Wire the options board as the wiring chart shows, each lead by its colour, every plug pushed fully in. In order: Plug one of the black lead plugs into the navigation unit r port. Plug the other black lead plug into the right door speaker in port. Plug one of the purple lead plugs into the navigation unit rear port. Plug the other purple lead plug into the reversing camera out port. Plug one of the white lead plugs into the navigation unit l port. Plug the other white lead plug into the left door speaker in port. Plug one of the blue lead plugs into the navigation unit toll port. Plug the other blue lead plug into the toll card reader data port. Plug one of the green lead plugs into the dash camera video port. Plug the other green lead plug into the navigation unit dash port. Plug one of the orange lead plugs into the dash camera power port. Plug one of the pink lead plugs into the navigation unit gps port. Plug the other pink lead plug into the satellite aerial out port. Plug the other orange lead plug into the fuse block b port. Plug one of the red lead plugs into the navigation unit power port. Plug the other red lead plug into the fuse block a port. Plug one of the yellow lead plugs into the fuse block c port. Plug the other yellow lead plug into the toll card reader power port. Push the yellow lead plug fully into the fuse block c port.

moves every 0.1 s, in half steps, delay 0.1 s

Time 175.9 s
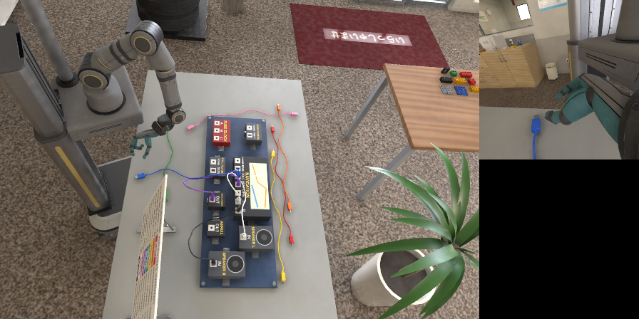C558 R432776416483559421402498519019t513517605i512561605m505537562e446678466

hold
R500498500500502500500
hold
hold
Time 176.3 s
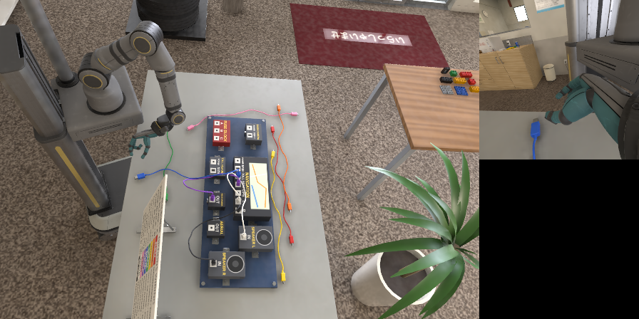C558 R431775415481558421402498521019t513517605i512561605m505537562e446678465

R497498499500504500500
R489496496500510500500
R476492491500522500500e491494460
R462488484502534499500e482488436
R450482481501546497500e470482413
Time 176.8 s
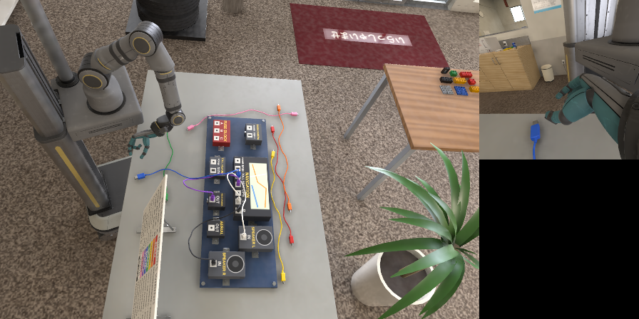C558 R429775415478559422403498525019t513517605i512561605m505537562e445677464

R439476477501554497500e457478403
R436470478501558497500e447478401
R436468478499558498500e440478409
R444468481499552498500e439480422
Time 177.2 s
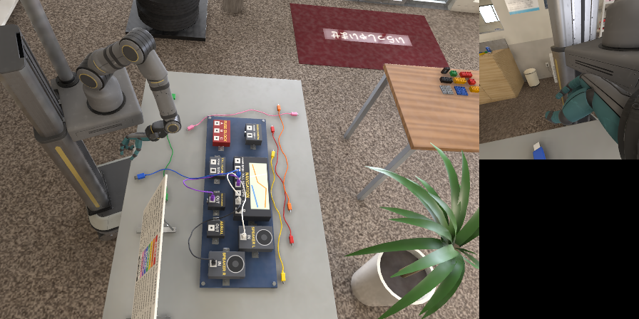C558 R421772412460559430413499549019t513517605i513561605m505537562e440674451

R453472483497544499500e447484440
R467480489499530498500e461488461
Re477494477
R490494498500508500500
